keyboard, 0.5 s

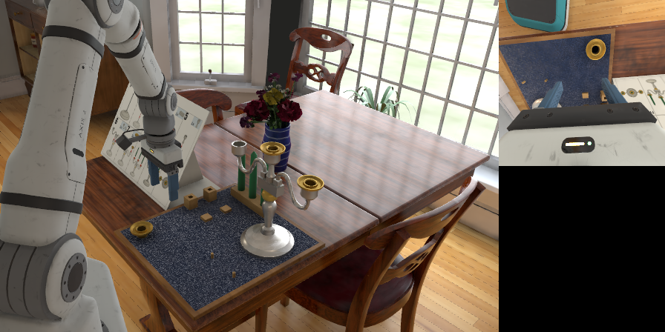R -187 627 991, 0 100 0, -63 0 77, 76. Base. Camera 787, 1 49 87, 100 -3 0

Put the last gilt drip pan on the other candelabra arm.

> a54 f73 w3
